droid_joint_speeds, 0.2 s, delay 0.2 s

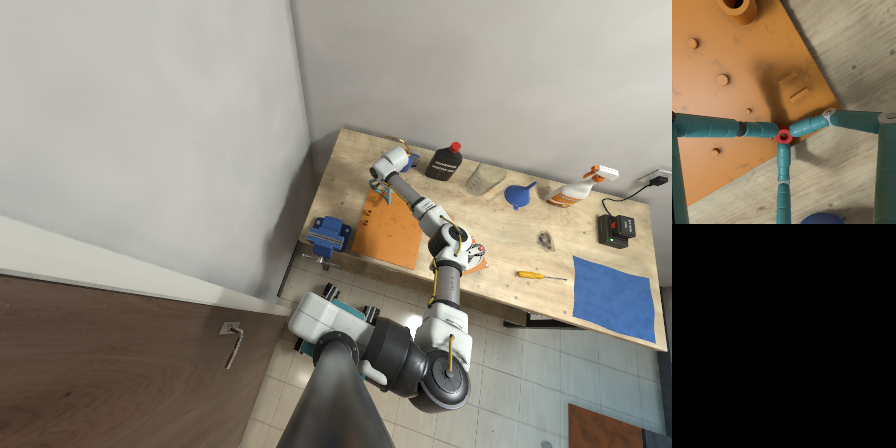R joints 69 0 -88 62 70 -82 27, 632 94 -4, 0 0 -100, 81 58 0, 14, tips 0 -13 167, 12 7 167, -12 6 167. Torso joints 497. Base. Camera 28 23 1096, 32 17 -93, 46 -89 0

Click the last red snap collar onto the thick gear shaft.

[0.24, 0.31, 0.14, 0.58, 0.17, -0.32, 0.02, 1.00, 0.000, 0.000, 0.000, 0.000, 0.000, 0.000, 0.000, 0.000, 0.000, 0.000, 0.000, 0.000, 0.00]
